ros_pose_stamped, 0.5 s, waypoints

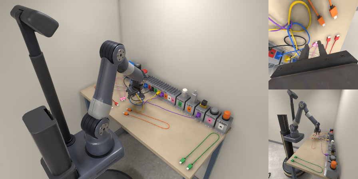R 444 179 84, -2 42 -91, -100 -2 1, 32. Base. Camera -222 -645 939, 52 61 -60, 75 -66 -3
pose: {position: {x: 0.4435, y: 0.1788, z: 0.0844}, orientation: {x: -0.696, y: 0.685, z: 0.158, w: 0.148}}
gripper: {position: 0.0318}
base: {forward: 0.0000, left: 0.0000, turn_left: 0.000}

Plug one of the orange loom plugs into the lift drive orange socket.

pose: {position: {x: 0.4004, y: 0.1289, z: 0.0737}, orientation: {x: -0.797, y: 0.566, z: 0.176, w: 0.119}}
